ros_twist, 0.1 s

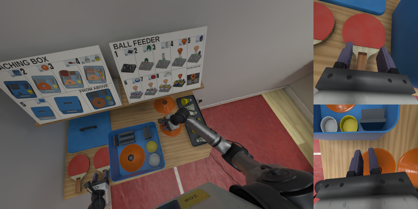R 353 -130 975, -2 56 -83, 100 4 0, 16. L 230 360 873, 84 -7 -53, -8 -100 0, 56. Base. Head -21 67. Camera 215 -21 1743, 37 -14 -92, -35 -94 0

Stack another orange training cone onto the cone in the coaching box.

right_twist: {linear: {x: 0.060, y: -0.168, z: -0.159}, angular: {x: 0.03, y: 0.09, z: -0.34}}
right_gripper: {position: 0.016}
left_twist: {linear: {x: 0.000, y: 0.000, z: 0.000}, angular: {x: 0.00, y: 0.00, z: 0.00}}
left_gripper: {position: 0.056}
cmd_vel: {linear: {x: 0.000, y: 0.000}, angular: {z: 0.00}}
head: {pan: 0.00, tilt: 0.00}
